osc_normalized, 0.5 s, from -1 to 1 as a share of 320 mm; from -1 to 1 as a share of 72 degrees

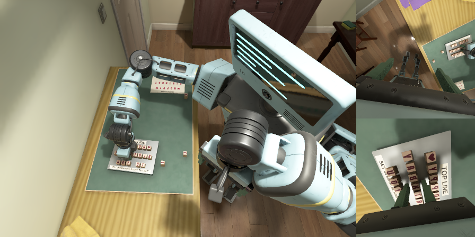R 496 -389 52, 1 1 -100, -81 -58 -1, 31. L 432 10 446, 0 0 -100, 0 -100 0, 110. Base. Camera 617 33 949, -40 -37 -84, -67 74 0

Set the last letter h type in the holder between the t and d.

[-0.107, 0.032, 0.243, 0.000, 0.000, 0.000, 0.43, 0.000, 0.000, 0.000, 0.000, 0.000, 0.000, -1.00, 0.000, 0.000, 0.000]
